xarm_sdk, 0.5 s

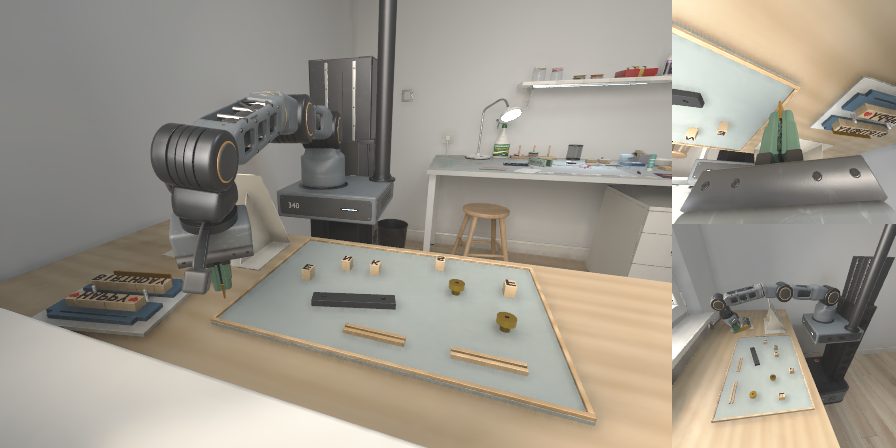R 655 64 87, -25 -17 -95, 63 -78 -2, 2. Base. Camera 996 361 312, -89 -31 -33, -32 95 -1
arm.set_servo_cartesian([654.6, 64.4, 87.3, -178.6, 17.7, 39.2])
arm.set_gripper_position(19)
base.move(0.0, 0.0, 0.0)

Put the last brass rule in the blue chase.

arm.set_servo_cartesian([688.5, -55.2, 85.8, -179.9, 17.3, 85.2])
arm.set_gripper_position(0)
